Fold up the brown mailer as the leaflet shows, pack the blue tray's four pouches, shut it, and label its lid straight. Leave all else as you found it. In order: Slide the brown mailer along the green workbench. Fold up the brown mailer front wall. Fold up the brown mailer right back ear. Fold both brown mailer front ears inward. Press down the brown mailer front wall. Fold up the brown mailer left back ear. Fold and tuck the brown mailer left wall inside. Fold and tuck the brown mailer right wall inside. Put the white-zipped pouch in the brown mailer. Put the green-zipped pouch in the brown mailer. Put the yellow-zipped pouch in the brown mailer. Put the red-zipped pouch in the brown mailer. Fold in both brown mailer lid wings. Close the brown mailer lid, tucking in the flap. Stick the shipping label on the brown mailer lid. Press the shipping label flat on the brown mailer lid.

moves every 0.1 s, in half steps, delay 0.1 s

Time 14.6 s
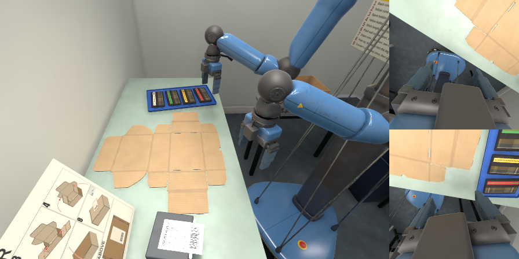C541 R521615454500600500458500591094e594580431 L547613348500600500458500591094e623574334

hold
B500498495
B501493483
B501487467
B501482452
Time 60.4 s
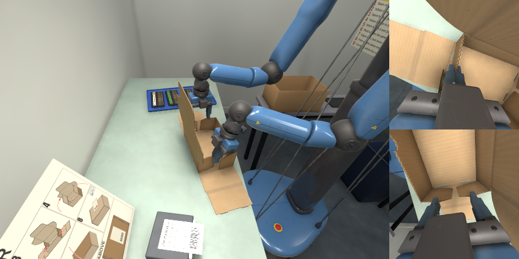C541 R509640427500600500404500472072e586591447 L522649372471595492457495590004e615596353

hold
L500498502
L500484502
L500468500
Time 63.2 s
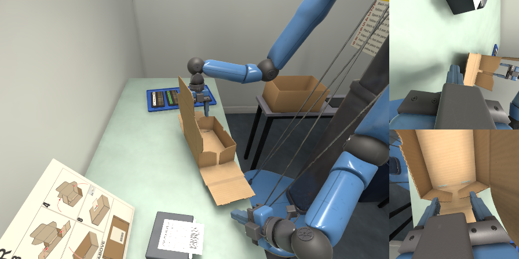C541 R508641431507597475404499472072e583590452 L533651320450562560483424563000e619597338

R504510500 L487506532
R506510496508500500500 L489504534
R508510490518500504500 L490500530500500500525
R508510484522500504500 L494486524498500500500
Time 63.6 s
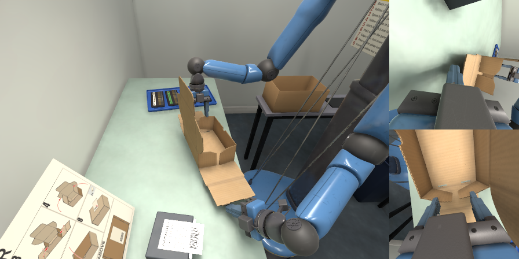C541 R508641431505598479404499472071e584591451 L530653327450562560483425563000e620597341

R508510482524500504500 L494470520496500500540
R508510482524500506500 L494452522496500498540
R508512484524500506500 L492440526496500498540
R510512486522500504500 L489440536496500498540
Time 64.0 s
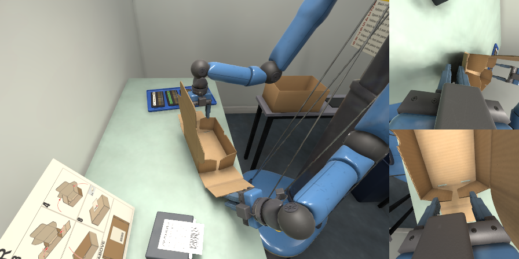C541 R509640428501600494404499472071e585591448 L529646331450564559482426565024e622597343

R508512488520502502500 L485446546496500500530
R506512492512502502500 L483454556
L481464562502500500503
L479476568
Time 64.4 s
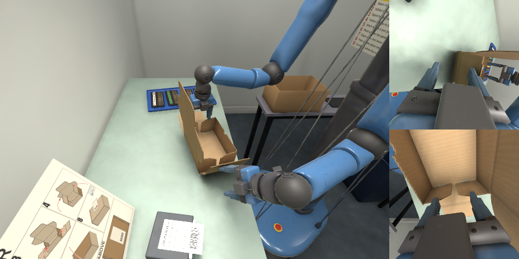C541 R509640425497600508404499473072e586591445 L526634341450566556481429568069e625598346

L479484570504500500500
L481494566
L481502560504502502500
L483508554
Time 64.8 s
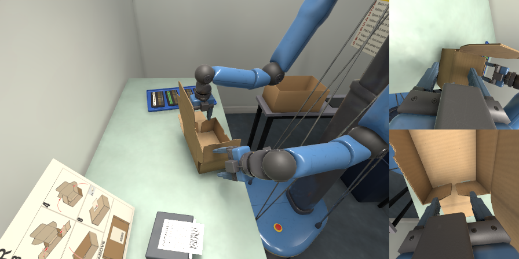C541 R509640425497600508404499473071e586591445 L522630356450565557481427566070e627598347

L485514550500500500500
L485522544492500498500
L487528538480500496500
L492538530468500489500
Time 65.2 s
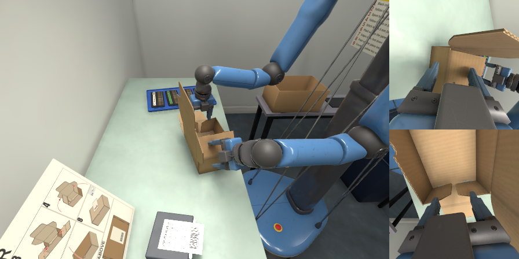C541 R509640425497600508404499473071e586591445 L518633367451566557481428567071e626598347

L494544520458500485491
L496546512448500485500
L496546506446500485478
L498546498448500483500
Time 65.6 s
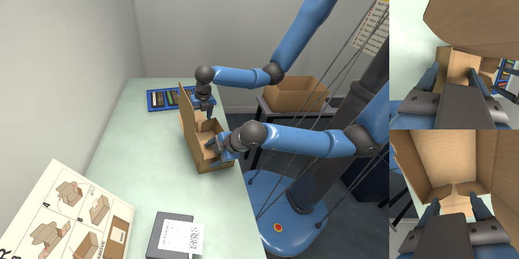C541 R509640425497600508404499473071e586591445 L517642372457584533476454585070e622597348

L500544492450500485466
L502538488456500487500
L502532488466500489476
L502522488480500494500
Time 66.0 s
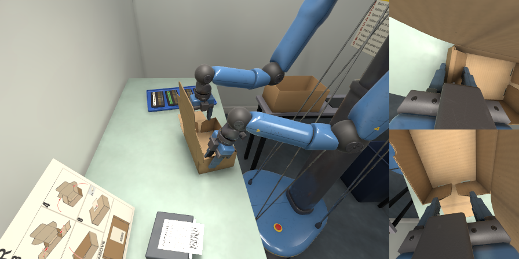C541 R509640425497600508404499473071e586591445 L517651371467594499472491596037e614596352

L502510490492500498490
L502508486494500498490
L504508482494500498490
hold
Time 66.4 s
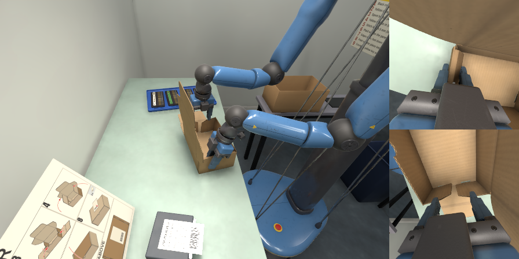C541 R509640425497600508404499473071e586591445 L518652370469595492472499596028e613596353

hold
L502508488
hold
hold
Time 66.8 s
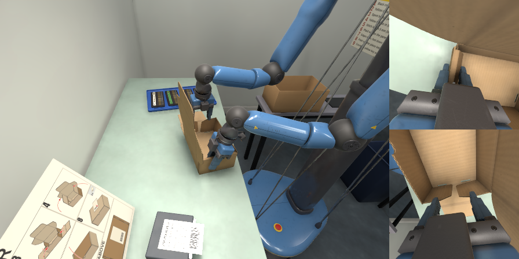C541 R510640425497600508404499473071e586591445 L518652369468595492472499596026e613596352

L500508490494500496490
L498502500500500500500
hold
L498502498498500500490
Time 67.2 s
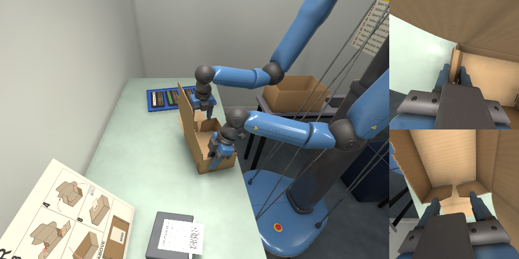C541 R510640425497600508404499473071e586591445 L518652369468595493472498596025e614596352

L498502498496500498490
L498500502500500500490
hold
L498502502498500500490
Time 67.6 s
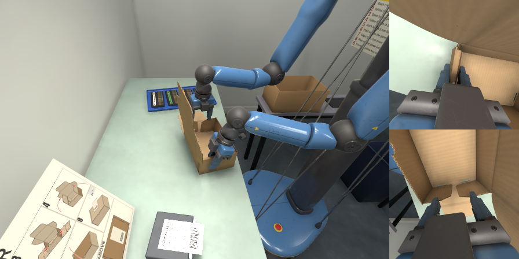C541 R510640425497600508404499473071e586591445 L518652369468594494472496596021e614596352

L498502502496500498490
L498502502496500498511
hold
hold
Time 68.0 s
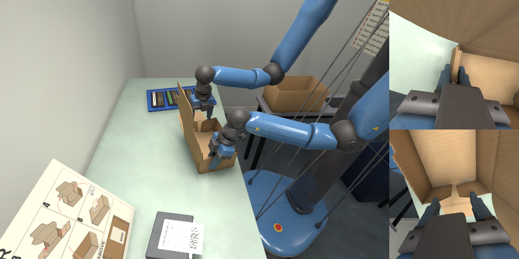C541 R510640425497600508404499473071e587591445 L518652369467594494472496596020e614596352

hold
hold
hold
L498502498498500500484
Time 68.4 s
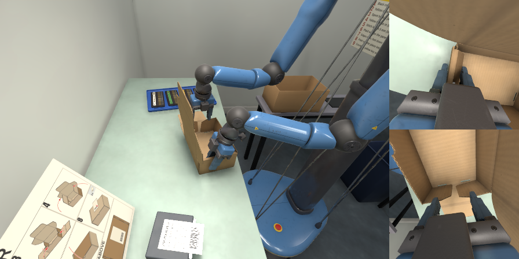C541 R510640425497600508404499473071e587591445 L518652369468595494473497596032e614596352

L498508492496500498500
L498512488492500496468
L498512490
L500512490496500498490
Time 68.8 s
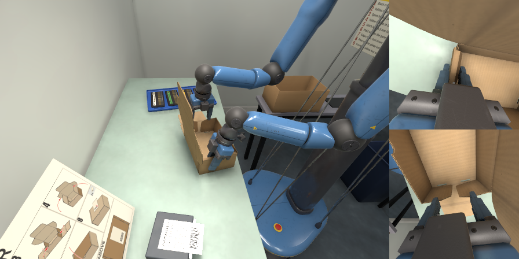C541 R509640425497600508404499473071e586591445 L518653368469595491473500596023e613596353

L500508492496500498490
L500502492494500498490
L500502494494500498491
L498502496494500498491
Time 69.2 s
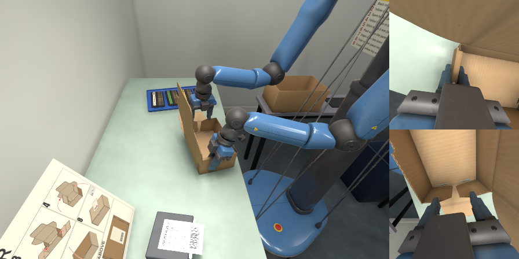C541 R510640425497600508404499473071e587591445 L518653367469595492473500596017e613596352

hold
hold
hold
L500502498496500498510
L500502498496500498506
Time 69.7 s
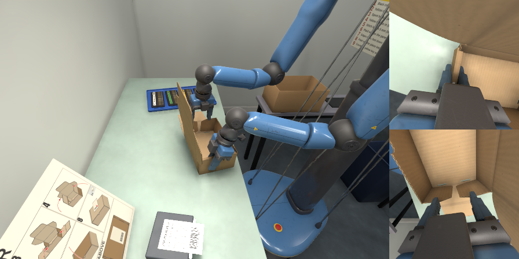C541 R510640425497600508404499473071e587591445 L518653367469595491473500596016e613596352

hold
L498502498
hold
hold
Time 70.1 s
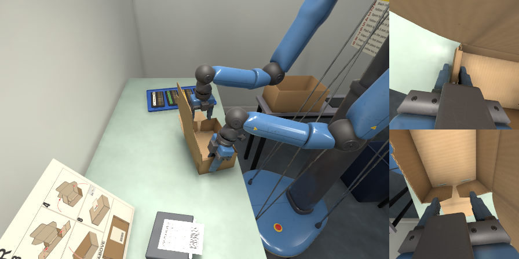C541 R510640425496600508404499473071e587591445 L518653367470595490473501596026e613596352

L498502498498500500477
L498504498
L498512498498500500491
L498510500
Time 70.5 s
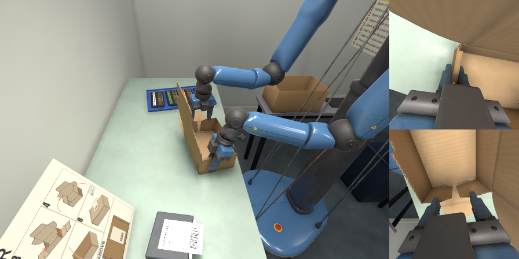C541 R510640425496600508404499473071e587591445 L518653367469595491473501596016e613596352

L498504500
L498502500
hold
hold
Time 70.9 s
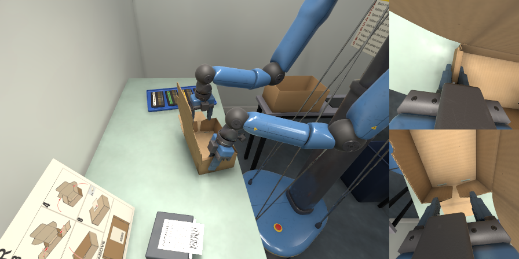C541 R510640425496600508404499473071e587591445 L518653367469595491473501596015e613596352

hold
hold
L498502500498500498510
L498502500498500498506
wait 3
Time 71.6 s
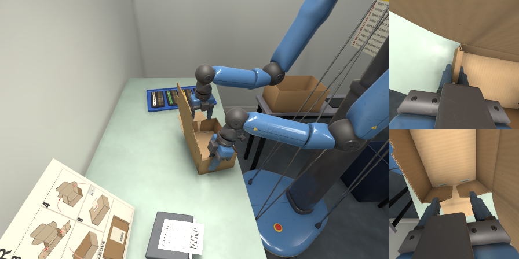C541 R510640425496600508404499473071e587591445 L518653367470595491473501596017e613596352

hold
L498502500498500500479
L498506500
L500512498498500500492
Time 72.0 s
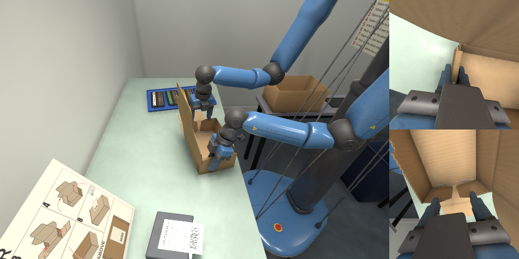C541 R510640425497600508404499473072e587591445 L518653367470595490473501596016e613596352

L500506498
L500502500
L498500500
hold
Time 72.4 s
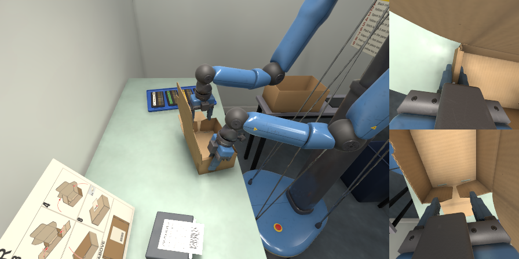C541 R510640425497600508404499473071e587591445 L518653367470595491473501596014e613596352

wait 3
L498502500498500500506
hold
hold
L498508498
L498514498500500500500
L500522496502500500500
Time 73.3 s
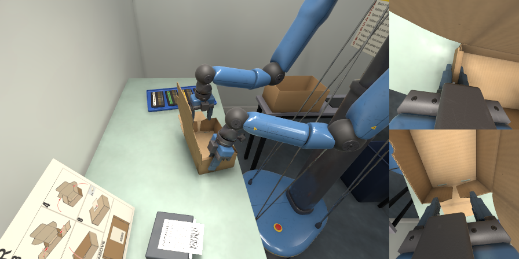C541 R510640425496600508404499473071e587591445 L518653367469595490473501596014e613596352

L500528496
L500532494500500498500
L500532496502500500500
L500532496
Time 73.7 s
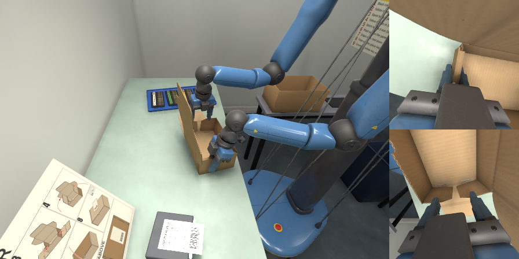C541 R510640425497600508404499473071e587591445 L518655367469595492473499596015e613596352

L502532496
L502526496500500498500
hold
hold
L502526494
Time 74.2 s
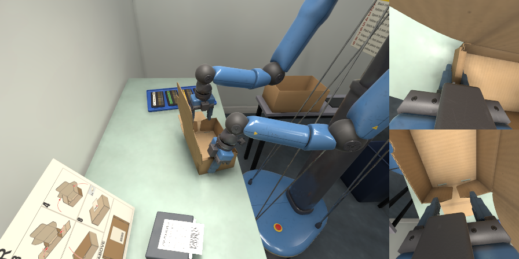C541 R510640425496600508404499473071e586591445 L518657367468595493473498596014e613596352

L502530494
L502534492
L502536492
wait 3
L494504498
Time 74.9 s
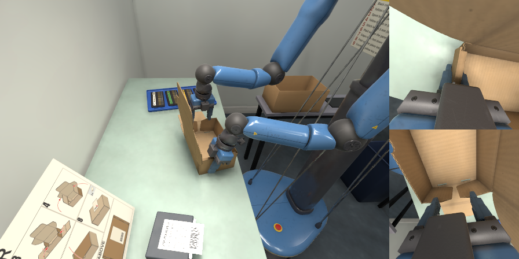C541 R510640425496600508404499473071e586591445 L518657367469595493473498596014e613596352

hold
L494504498
hold
hold
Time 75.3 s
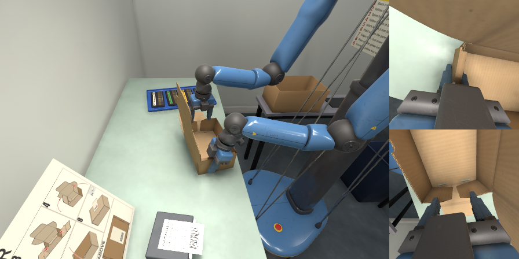C541 R510640425496600508404499473071e587591445 L517657367470595493473498596014e613596352

L498500500500500500500
hold
hold
hold
L498502500500500500512
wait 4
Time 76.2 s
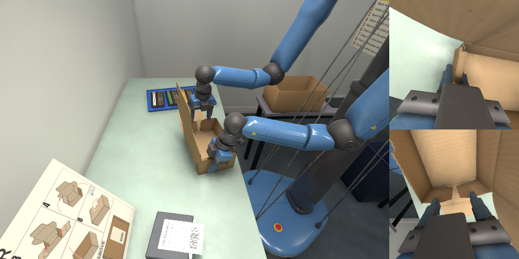C541 R510640425496600508404499473071e587591445 L518657367470595493474499596014e612596352

hold
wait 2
L498504500500500500492
L500510496498498502500
L504518494496498502483
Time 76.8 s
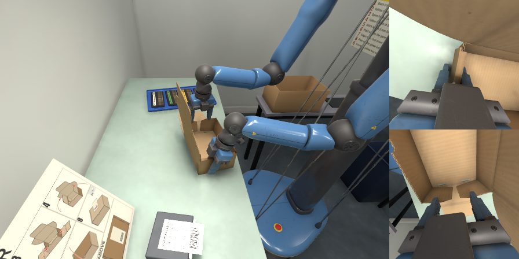C541 R510640425496600508404499473071e587591445 L517657367470595493474498596026e612596352

L504510494
L504500496496500498493
L502492498494500498493
L500484500
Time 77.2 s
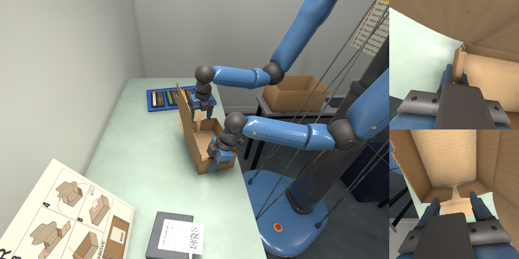C541 R510640425497600508404499473071e587591445 L518657367470595491473500596013e613596352

L500482500
L498484502
L498488502
L498494502
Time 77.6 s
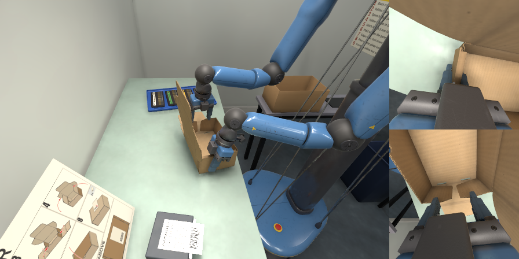C541 R509640425497600508404499473071e587591445 L518654366471595487473504596013e612596353

hold
hold
hold
L500500500500500500500
hold
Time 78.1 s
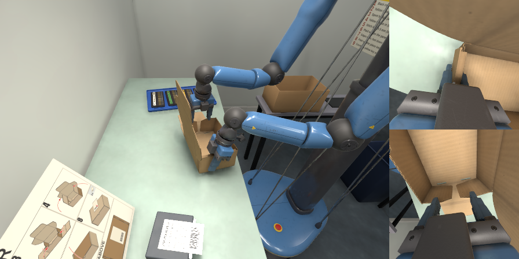C541 R509640425497600508404499473071e587591445 L518653366471595487473505596013e612596353

hold
hold
L498500500500500500500
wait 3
R504512500500500498492 L498500500500500500505
hold
hold
